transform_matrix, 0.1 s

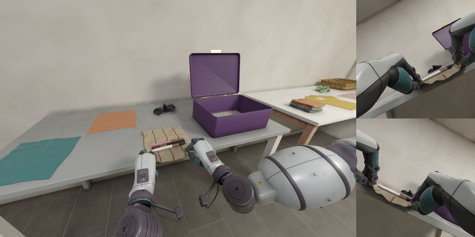R 688 -197 820, 81 16 -56, 57 1 82, 0, tips 21 47 153, 30 62 155, 6 61 154. L 677 -25 817, 81 -12 -57, -57 -1 -82, 0, tips 22 -52 153, 36 -63 155, 5 -61 153. Base. Head -16 28. Camera 277 -25 1215, 85 -24 -47, -28 -96 0
right matrix: -0.142 0.570 0.809 0.688 0.986 0.014 0.163 -0.197 0.082 0.822 -0.564 0.820; gripper: 0.000; thumb: 0.021 0.047 0.153; index: 0.030 0.062 0.155; middle: 0.006 0.061 0.154
left matrix: -0.095 -0.574 0.813 0.677 -0.993 -0.007 -0.121 -0.025 0.075 -0.819 -0.569 0.817; gripper: 0.000; thumb: 0.022 -0.052 0.153; index: 0.036 -0.063 0.155; middle: 0.005 -0.061 0.153
base: 0.000 0.000 0.000
head: -0.281 0.485

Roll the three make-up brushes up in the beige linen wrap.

right matrix: -0.139 0.592 0.794 0.690 0.987 0.015 0.163 -0.199 0.085 0.806 -0.586 0.822; thumb: 0.022 0.053 0.152; index: 0.029 0.056 0.153; middle: 0.006 0.061 0.153
left matrix: -0.093 -0.590 0.802 0.678 -0.992 -0.010 -0.123 -0.024 0.080 -0.807 -0.584 0.821; thumb: 0.025 -0.079 0.142; index: 0.029 -0.045 0.147; middle: 0.006 -0.056 0.150
